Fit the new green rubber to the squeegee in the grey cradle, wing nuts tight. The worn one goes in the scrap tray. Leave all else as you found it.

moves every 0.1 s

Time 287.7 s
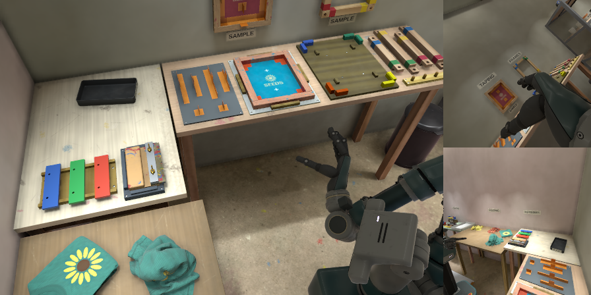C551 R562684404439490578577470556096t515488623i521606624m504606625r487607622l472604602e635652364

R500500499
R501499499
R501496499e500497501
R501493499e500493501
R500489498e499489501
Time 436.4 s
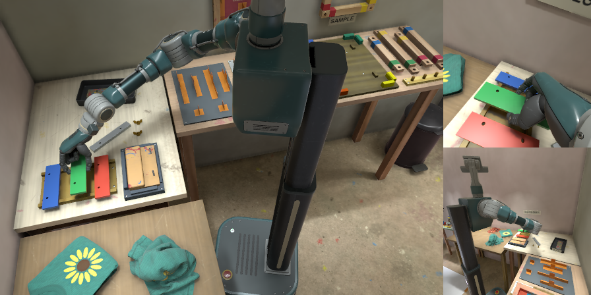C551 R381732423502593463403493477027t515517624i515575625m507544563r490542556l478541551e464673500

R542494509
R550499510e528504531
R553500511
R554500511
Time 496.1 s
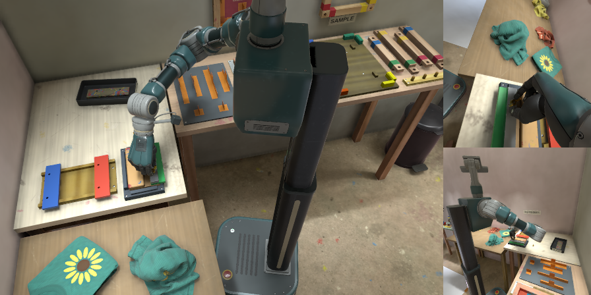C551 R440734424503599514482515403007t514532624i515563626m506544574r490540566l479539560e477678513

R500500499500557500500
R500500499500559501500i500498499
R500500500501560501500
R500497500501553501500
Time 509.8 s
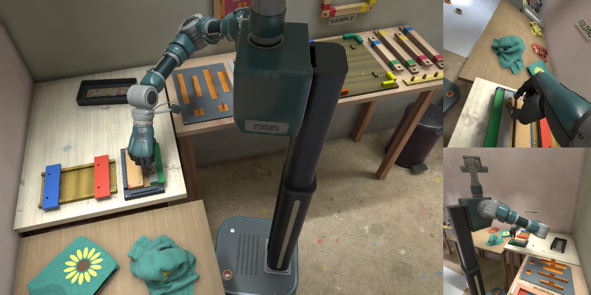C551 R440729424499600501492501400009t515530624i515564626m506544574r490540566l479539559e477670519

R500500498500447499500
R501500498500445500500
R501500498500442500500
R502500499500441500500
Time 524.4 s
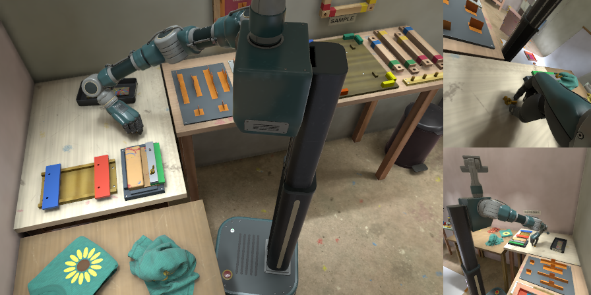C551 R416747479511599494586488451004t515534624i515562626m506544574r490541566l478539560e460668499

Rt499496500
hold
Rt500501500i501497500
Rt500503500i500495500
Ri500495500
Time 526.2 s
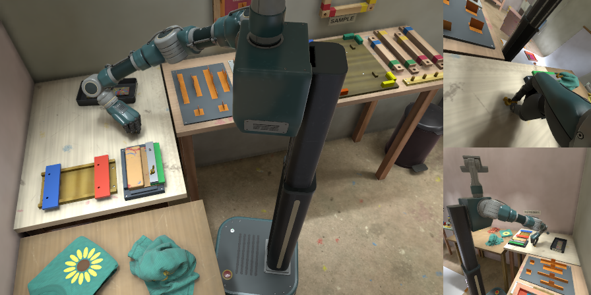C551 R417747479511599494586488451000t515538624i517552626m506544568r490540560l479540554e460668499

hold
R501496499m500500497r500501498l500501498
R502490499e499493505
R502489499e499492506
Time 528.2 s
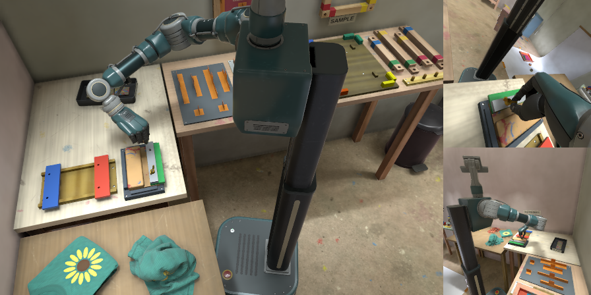C551 R431728449510599494585488449000t515538624i517552626m506545563r489543556l478541551e463663509

R510500482
R505500491
hold
hold
hold
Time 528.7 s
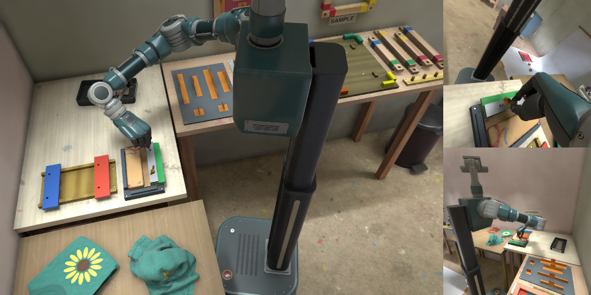C551 R433728444510599493585488449000t515538624i517552626m506545563r489543556l478541551e463664508

R500504500
R500508501
R500510502
R500509502
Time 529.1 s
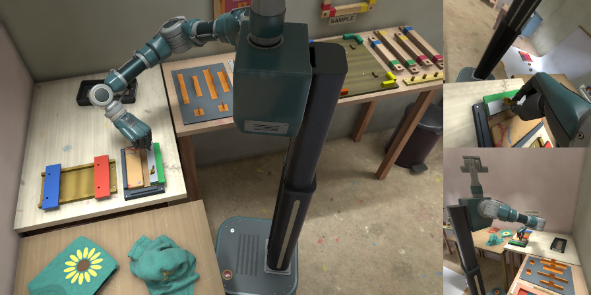C551 R433731445510599493585488449000t515538624i517552626m506545563r489543556l478541551e463665508

R500505500
hold
hold
Rt503510497
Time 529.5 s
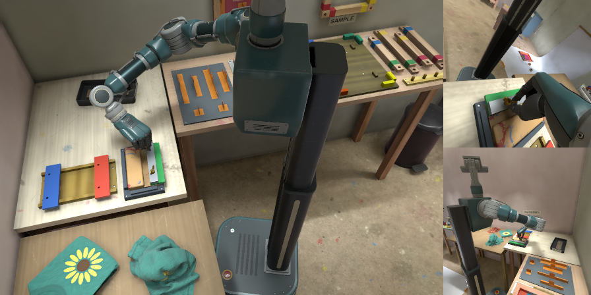C551 R433732445510599493585488449000t515538624i517552626m506545563r489543556l478541551e464665507

hold
R501500499
R501501498
R502502498
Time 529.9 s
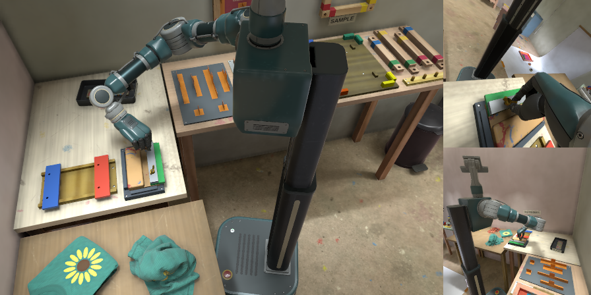C551 R433732445510599493585488449000t516538624i517552626m506545563r489543556l478541551e464666507

R502502497
R502502497
R502503497
R502503498
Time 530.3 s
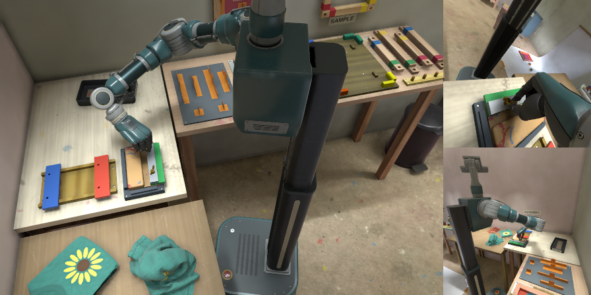C551 R433733444510599493585488449000t516538624i517552626m506545563r489543556l478541551e464666507

R501503499
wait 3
Rt502508497i501492497
Rt501503499i500497499
Rt500499500i500501500
Rt500499500i500501500
Rt500498500i500502500
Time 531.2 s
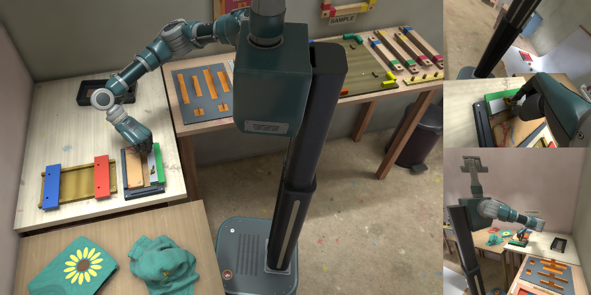C551 R433734444510599493585488449000t515536624i517554626m506545563r489543556l478541551e464667506

Rt500498500i500502500
Rt500495500i499507500m500500502r500499501l500499501
Rt500495500i499508499m500500504r500498504l500499504
Rt500497500m500499504r500499504l500499503
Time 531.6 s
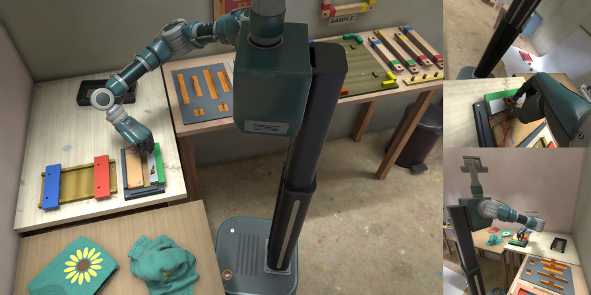C551 R433734444510599493585488449006t515532624i516560625m506545566r490541559l478540553e464667506

Ri499503500m500499507r500499507l501499506
hold
Rm500501504r500499505l501499504
R501500500501501501500m500500502r500500502
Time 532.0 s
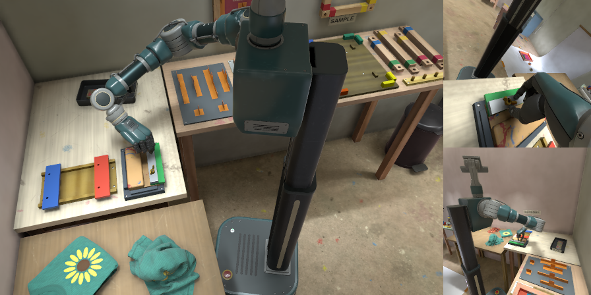C551 R433734444510599493585488449007t515531624i516562626m506544572r490540565l478539559e464667506

R504500504504501505500m500500502
R506499508507503510500r500500501
R506498507506518509500m500500502e516492525
R503499504504535505500e524495530
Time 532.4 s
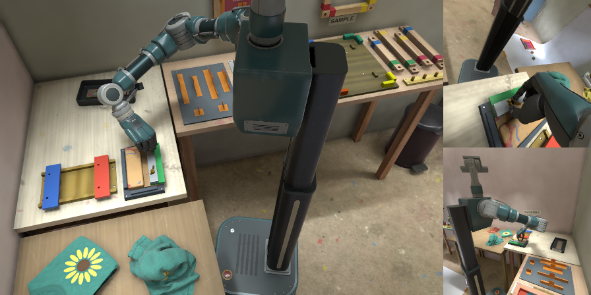C551 R434734447500600500580500441007t515531624i516562626m506544574r490540566l478539559e467664512

R502500502502546502500e528498531
R501500500502547501500
R501498499502547501500
R500499498502547501500
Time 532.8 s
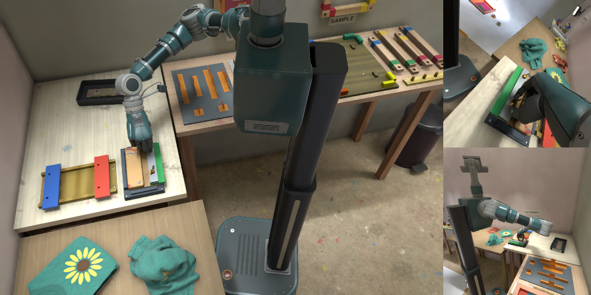C551 R435734448499600505529505404007t515531624i516563626m506544575r490540566l478539559e478663524

R500499498503547500500
R501500498502546499500
R500500498502545499500e521508509
R500500499502545499500
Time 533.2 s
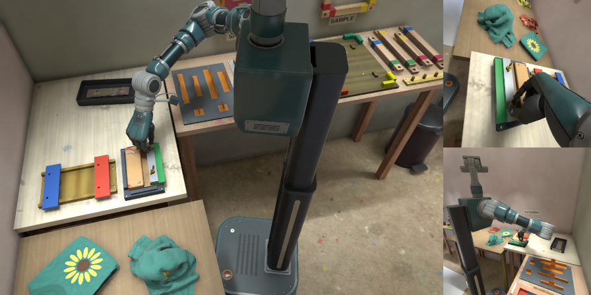C551 R435734448504600508459509409007t515531624i516562626m506544575r490540566l478539559e487664529

R500500499503546498500
R499500499502547498500i499500499
R499500499502548498500i499499499
R499500500502547498500
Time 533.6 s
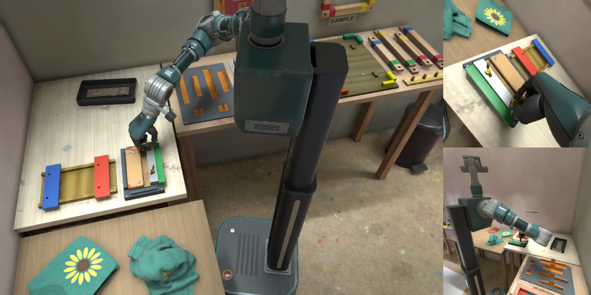C551 R435734447511599506417512446007t515531624i515562625m506544575r490540566l478539559e492672528

R499499500501534498500i499501500
Rt500504499i500497499m500500499r500500499
Rt500505499m500500497r500500497l501501498
R501500500501500501500
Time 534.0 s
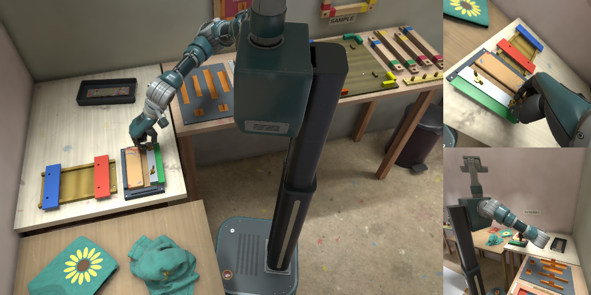C551 R434734448514599503405514473004t515534624i516561624m506544573r490540564l479539558e493677524

Rm500500497r500500497l501500497
Ri500498500m500500497r500500497l500500498
Rm500500497l500500498
Rm500500497r500501498
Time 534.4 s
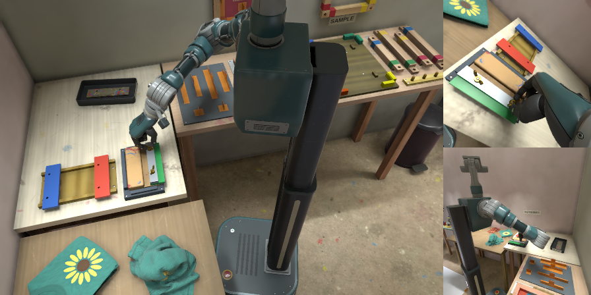C551 R434734448513599504405513473003t515535624i516561625m507544569r490540561l479540555e493677524

hold
R502500499
R502500499500500499500
hold
Rt500499500i500499499m500499501r500500501
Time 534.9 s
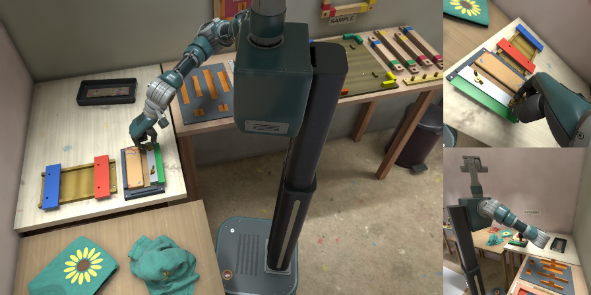C551 R434734448514599504405514473003t515535623i515561625m507544568r490541561l479540555e493677524

Rl500500501
R502496499500497500500t500498500i500500501m500500502r500500502
R502487499500490501500t501501500i501497500
R501481499500478501500t500497501i500500501m500500502r500500502l500500502
R501485498500462500500m500500502r500500502
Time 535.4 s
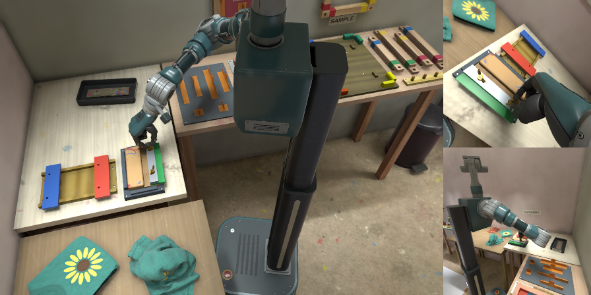C551 R435730448513599506410514460003t515534624i516561625m507544570r490541563l478540556e492673527

R501493498500450500500i499502500m500500502r500500502
R501497498500446501500m499500502r500500502l501500502e485472507
R501498498500447501500m499500502
R501499498500448501500m500500502
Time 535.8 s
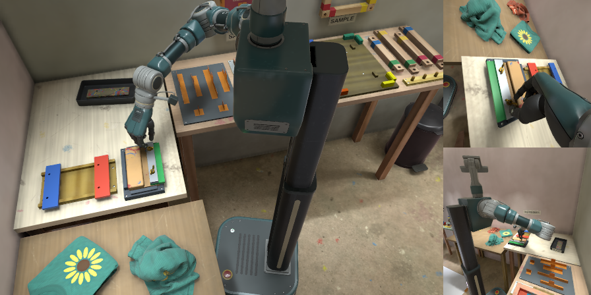C551 R435728448506599513458515411007t515531624i515562625m506544573r490541565l479540559e486663529

R501500497500447500500
R502500498500445500500m500500501r500499501
R502499498500442500500
R503499499500440500500
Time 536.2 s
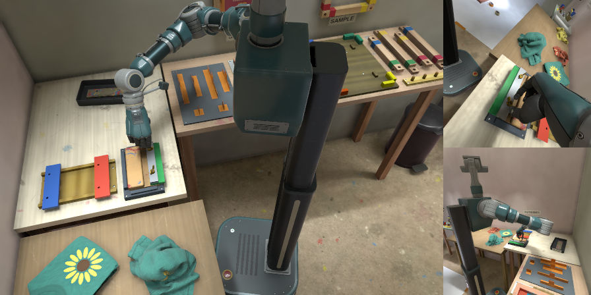C551 R435728448495599514531514406007t515531624i515563625m506544574r490540566l479540559e477662523

R502500500500440500500e470496474
R502500500500440500500
R501500500500441501500
R502500500500441501500e474489473
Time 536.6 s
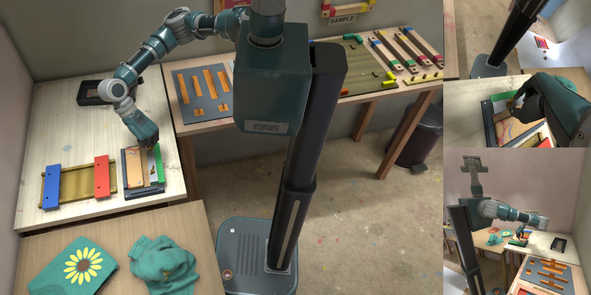C551 R435728448487599505591514460007t515531624i515563625m506544574r490540566l479540559e465660513

R502500500501441501500
R501500500501440501500l500499500
R501502500501441500500e483490479
R500509500501451500500
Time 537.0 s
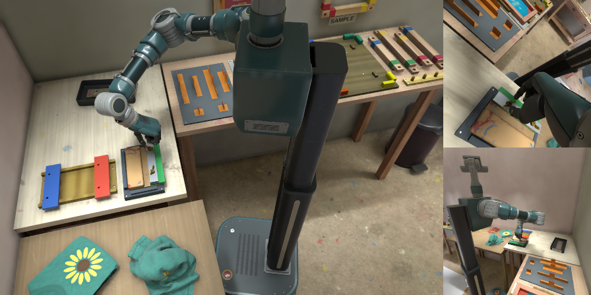C551 R435728448487599494590514540007t515531624i515563625m506544574r490540566l479539559e457656504

R500518500500467500500
R502518499500494500500
R501510499500520500500
R501503498500541500500
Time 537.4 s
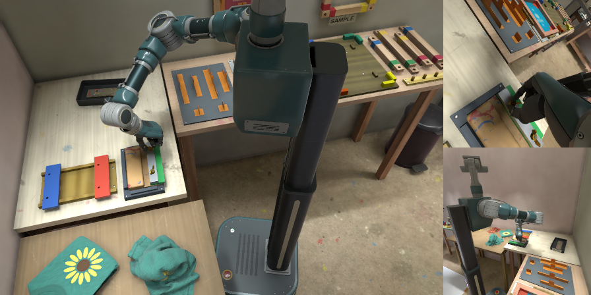C551 R435734448489599492580514559007t515531624i515563625m506544574r490540566l479539559e456657501

R501500498500553500500
R501499498500558500500
R501499498500559500500
R501499498500560499500t502501500
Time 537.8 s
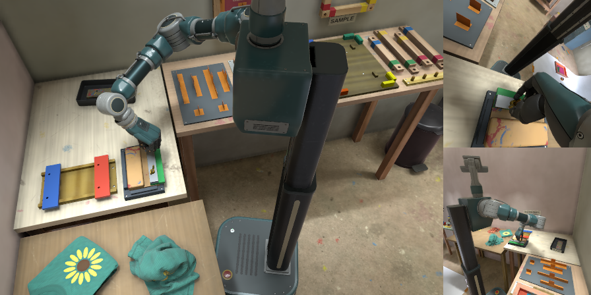C551 R435734447486599503597514481008t513531624i515563625m506544574r490540566l479539559e463662508

R500499498500560499500
R500499499500560500500
R500499499500559501500t503501500e530502530
R500499499499559501500
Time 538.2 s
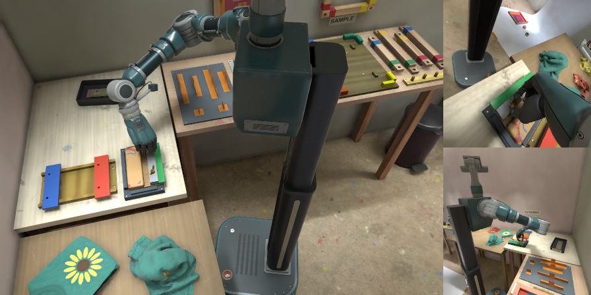C551 R435734447493599513551515415007t514531624i515563625m506544574r490540566l479539559e474665519

R500499499499559500500
R500499499499558500500t503500500i500499500
R500499498500556500500e534518512
R500499499500554500500e534526505
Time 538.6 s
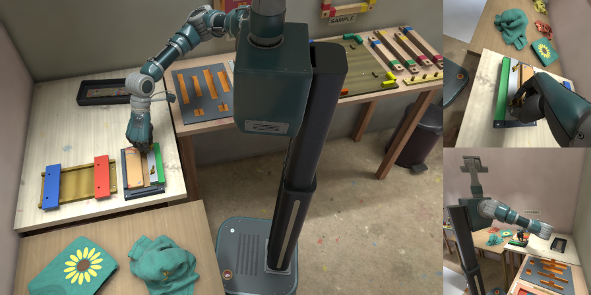C551 R435734448503599514483514402007t515532624i515563626m506544574r490540566l479539559e486668527

R501500500500554500500
R500500500500555501500
R500500500501557501500i500498499
R500496500501547501500i500497499
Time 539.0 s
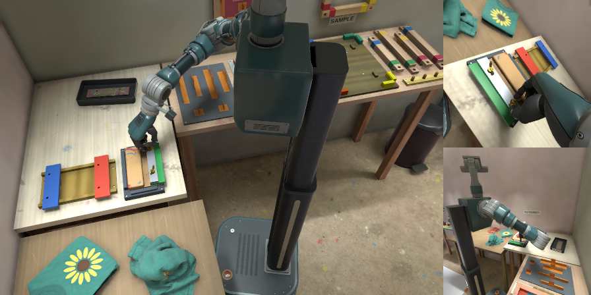C551 R435734448512599508420514441007t516531624i515563626m506544574r490540566l479539559e496678525

R500486499500519501500t499500500
R500480499500488501500
R501485499501463500500t498500500
R502494498501450500500t499500500i500500501
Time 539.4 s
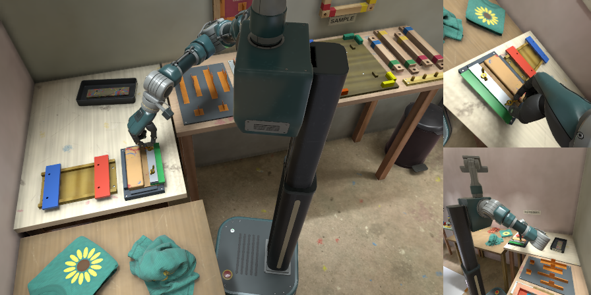C551 R435729448512599506412514454006t516531624i515561625m506544574r490540566l479539559e495676526

R502497497500444500500e480468510
R502497497499443501500i500501500e470459507
R501498498499444501500e468465500
R501499499500445500500
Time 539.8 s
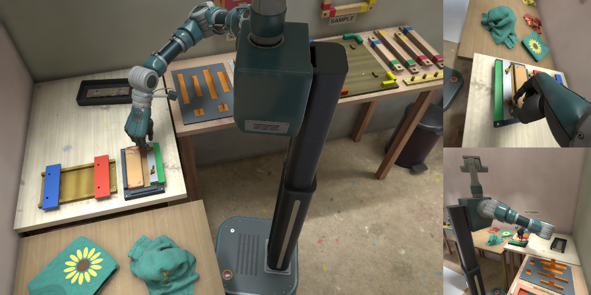C551 R435728448503599514478514404006t515531625i516561625m506544574r490540566l479539559e484663528

R502500498500444500500
R502499498500442500500
R502500499500441500500
R502500499500440500500e470496473
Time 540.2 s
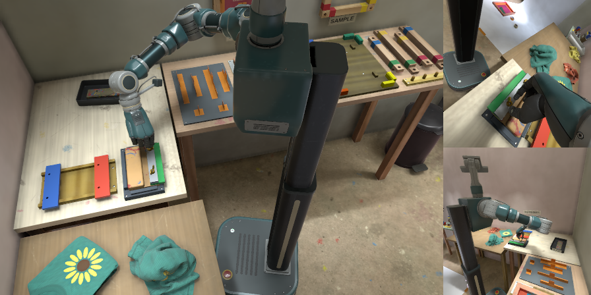C551 R435728448492599512554514417007t515531625i516562625m506544574r490540566l479539559e473662520

R502500500500440500500
R501499500500440501500
R502500500501441501500
R501500501501441501500e478491475
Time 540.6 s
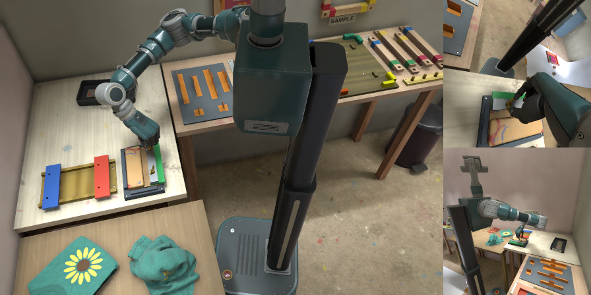C551 R435728447486599502598514484007t515531625i516562625m506544574r490540566l479539559e463660510

R501501501501441501500
R500503500501442501500
R501511499501454500500
R500518499500471500500
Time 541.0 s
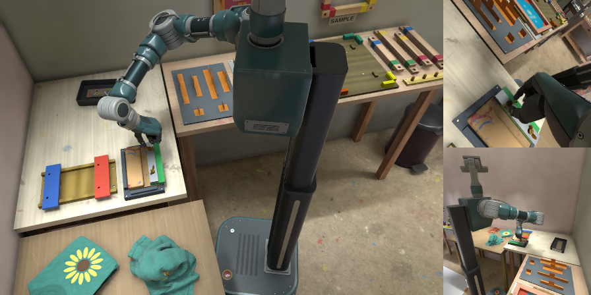C551 R435730448488599492581514556007t515531625i516562625m506544574r490540566l479539559e456657502

R501517499500499500500
R501509499500525500500e504507503
R501502499500545500500e509508510
R501500498500555500500
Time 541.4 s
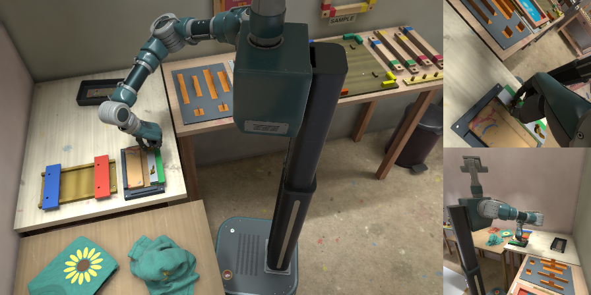C551 R435734448487599495592514536007t515531625i516562625m506544574r490540566l479539559e458660503

R501499498500558500500
R501499498500559499500
R501499498500560499500
R500499499500560500500t502501500
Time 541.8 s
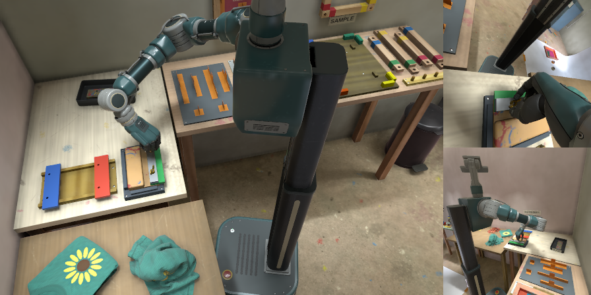C551 R435734447488599506589514457007t514531625i516562625m506544574r490540566l479539559e466665511

R500499499500560500500
R500499499499560500500
R500499499499560500500t503501500
R500499499500559500500
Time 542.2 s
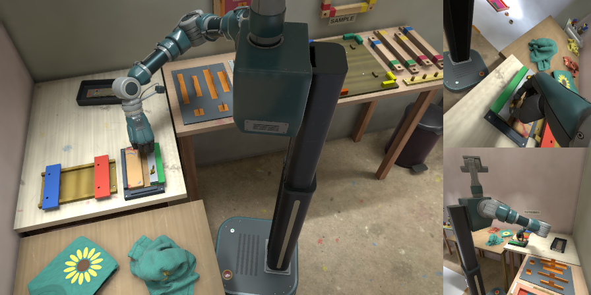C551 R435734448497599514528514405007t514532624i516562625m506544574r490540566l479539559e479667522

R500499499500558500500
R500499498500557501500e535519511
R500499498499558501500e542538499
R500500500500559500500e540543491
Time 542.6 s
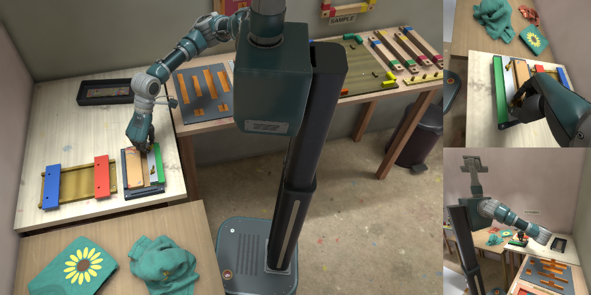C551 R435734447506599513461515409007t515532625i516563625m506544574r490540566l479539559e492674526

R500499501500560500500t502500499
R500499500501559500500
R500499500501542501500i499498500
R500499500501519501500
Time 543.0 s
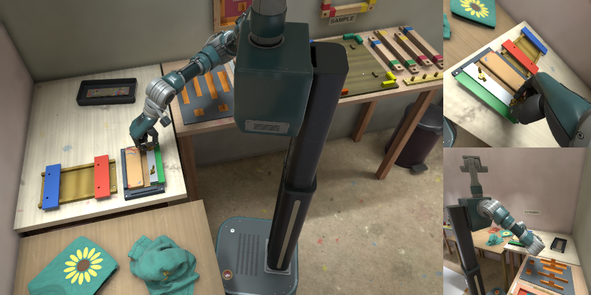C551 R435734447514599504407515466007t516531624i515563626m506544574r490540566l479539559e501687519

Rt500500501
Rt499500500i500498499
Rt498500500
hold
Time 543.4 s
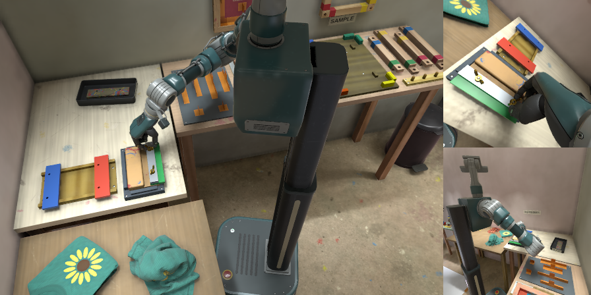C551 R435734448514599504405514473007t516531624i515563625m506544574r490540566l479539559e501688519

hold
R501489499500492501500i500498500
R500480498500481501500
R501482498500464500500
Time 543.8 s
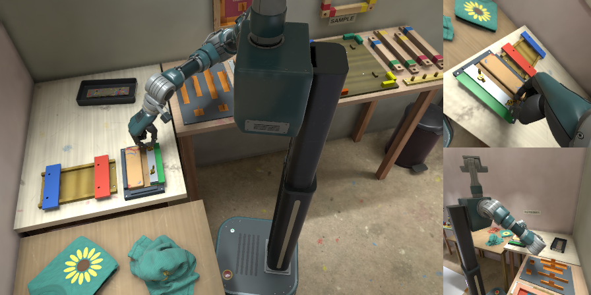C551 R435729448512599506411514457006t515531624i515561625m506544574r490540566l479539559e500685521

R502491498500451500500i499500500
R501497498500443500500i500501500
R501498498500441501500
R501498497500440501500i500501500
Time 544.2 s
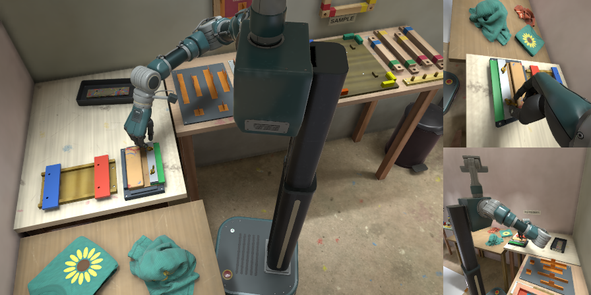C551 R435728448504599514467515407006t515531624i516561625m506544574r490540566l479539559e492675525

R502499497500440500500
R502500498500440500500
R503500499500441500500
R503500499500441500500
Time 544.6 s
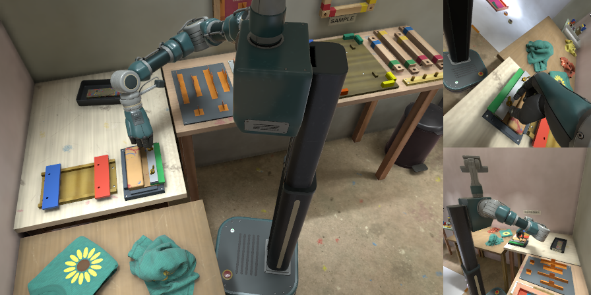C551 R435728448493599513547514413006t515531624i516562625m506544574r490540566l479539559e480672520

R502500499500440500500
R502500500500440500500
R502500500501441501500
R502500500501441501500
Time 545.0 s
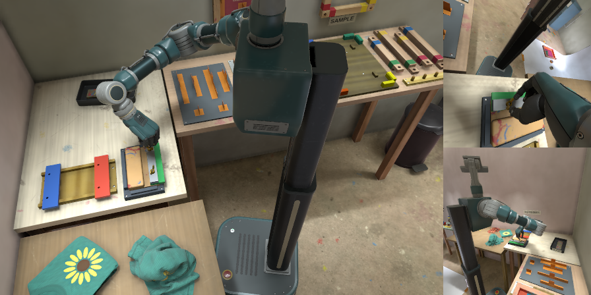C551 R435728447486599503596514476006t515531624i516562625m506544574r490540566l479539559e469670510

R501500500501440501500e473480480
R500501500501440500500e470467483
R500503500501443500500e471460485
R501511500501456500500
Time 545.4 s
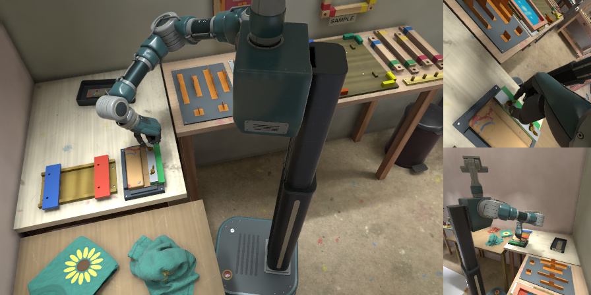C551 R435729447487599494588514545006t515531624i516562625m506544574r490540566l479539559e458659503

R501518500500474500500e492494490
R502516499500502500500
R501508499500527500500
R501502498500546500500
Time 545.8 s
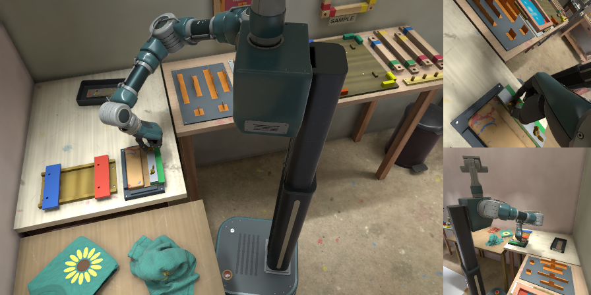C551 R435734448487599494589514543006t515531624i516562625m506544574r490540566l479539559e457659501

R501500498500555500500
R501499497500559500500
R501499498499560500500
R500499499499560500500t501501501
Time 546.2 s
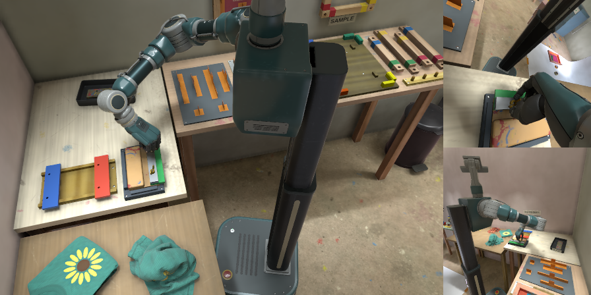C551 R435734447486599504596514474007t514531624i516562625m506544574r490540566l479539559e464664509

R500499499499559500500
R500499498500559500500t502501501
R500500498500559500500e530502527
R500500499499560500500
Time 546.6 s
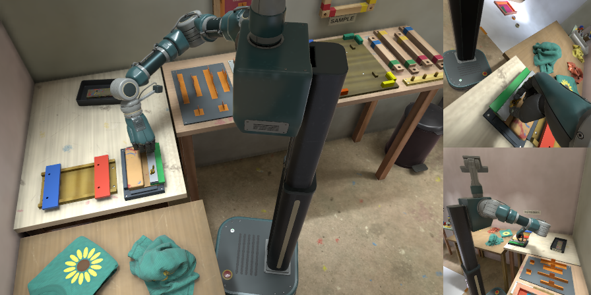C551 R435734447494599513546515412006t514532625i515562626m506544574r490540566l479539559e476667519

R500499500499559500500t503500500
R500499499499557500500
R500499499500555500500t502499499e532517511
R500500499500554500500
